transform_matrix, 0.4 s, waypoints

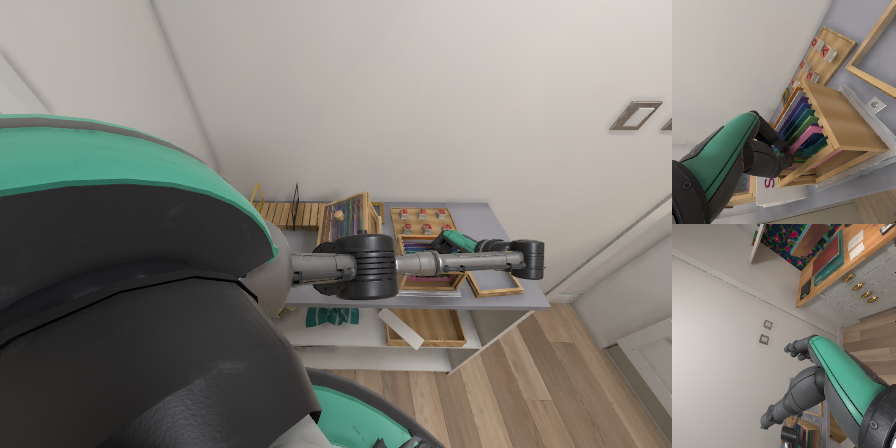R 418 -383 556, 52 86 3, 82 -48 -32, 96, tips 15 -12 123, 21 106 124, 4 106 125, -13 107 122, -28 104 102. L 520 145 124, -32 40 -86, -65 -75 -11, 0, tips 15 -38 125, 17 -51 125, 6 -44 66, -10 -41 59, -21 -39 54. Base. Head 45 46. Camera 57 57 670, 49 49 -72, 71 -71 0
right matrix: 0.256 0.817 0.517 0.418 -0.189 -0.482 0.856 -0.383 0.948 -0.317 0.031 0.556; gripper: 0.096; thumb: 0.015 -0.012 0.123; index: 0.021 0.106 0.124; middle: 0.004 0.106 0.125; ring: -0.013 0.107 0.122; little: -0.028 0.104 0.102
left matrix: 0.690 -0.648 -0.322 0.520 -0.522 -0.754 0.399 0.145 -0.501 -0.107 -0.859 0.124; gripper: 0.000; thumb: 0.015 -0.038 0.125; index: 0.017 -0.051 0.125; middle: 0.006 -0.044 0.066; ring: -0.010 -0.041 0.059; little: -0.021 -0.039 0.054
base: 0.000 0.000 0.000
head: 0.786 0.809

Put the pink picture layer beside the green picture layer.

right matrix: 0.256 0.817 0.517 0.417 -0.188 -0.482 0.856 -0.383 0.948 -0.316 0.031 0.556
left matrix: 0.690 -0.648 -0.321 0.518 -0.522 -0.754 0.399 0.142 -0.501 -0.108 -0.859 0.123; thumb: 0.015 -0.036 0.124; index: 0.017 -0.052 0.125; little: -0.020 -0.039 0.054
head: 0.785 0.808
